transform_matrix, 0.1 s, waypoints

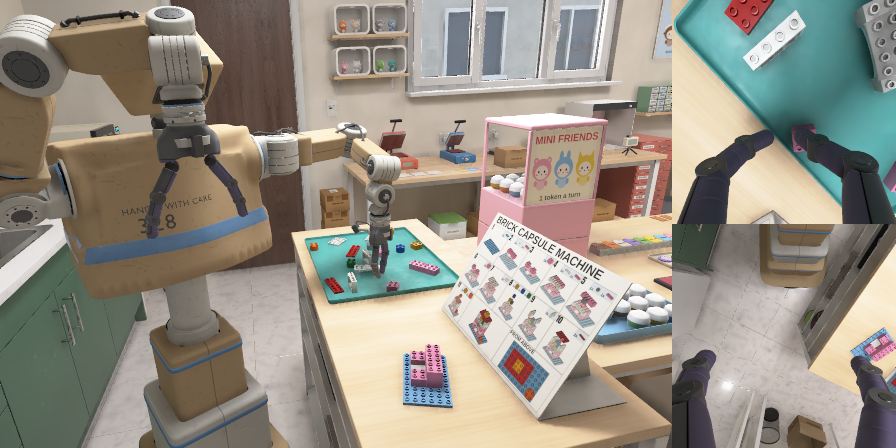R 342 -55 419, 0 0 -100, 0 100 0, 126, tips 0 -74 146, 0 74 147. L 145 516 73, 0 -1 -100, -45 89 -1, 19, tips 0 18 146, 0 -17 146. Base. Camera 1003 -282 629, -76 57 -33, 61 79 -4
right matrix: -1.000 0.000 -0.002 0.342 0.000 1.000 -0.002 -0.055 0.002 -0.002 -1.000 0.419; gripper: 0.126; thumb: 0.000 -0.074 0.146; index: 0.000 0.074 0.147
left matrix: -0.893 -0.450 -0.002 0.145 -0.450 0.893 -0.007 0.516 0.005 -0.006 -1.000 0.073; gripper: 0.019; thumb: 0.000 0.018 0.146; index: 0.000 -0.017 0.146
base: 0.000 0.000 0.000

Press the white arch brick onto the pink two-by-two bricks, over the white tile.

right matrix: -1.000 0.000 0.000 0.342 0.000 1.000 -0.002 -0.055 0.000 -0.002 -1.000 0.419
left matrix: -0.834 -0.551 -0.008 0.114 -0.551 0.834 -0.003 0.533 0.009 0.002 -1.000 0.072; gripper: 0.018; index: 0.000 -0.018 0.146
